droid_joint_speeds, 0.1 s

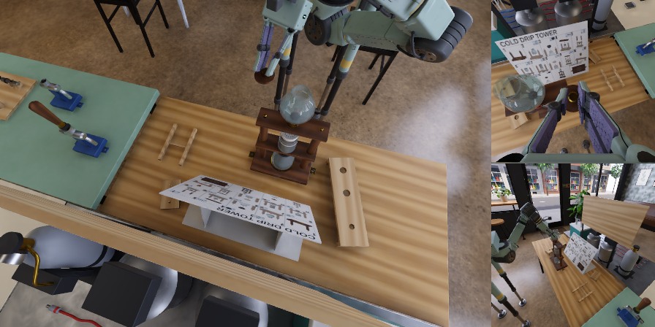R joints -54 112 40 121 75 98 -61, 601 -113 415, 56 -18 -81, -30 -95 1, 16. Torso joints 582. Base. Camera 1025 -12 843, -36 -15 -92, -31 95 -3

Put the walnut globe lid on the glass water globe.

[-0.18, 0.13, -0.16, -0.54, -0.06, 0.29, 0.38, 0.93, 0.000, 0.000, 0.000, 0.00]
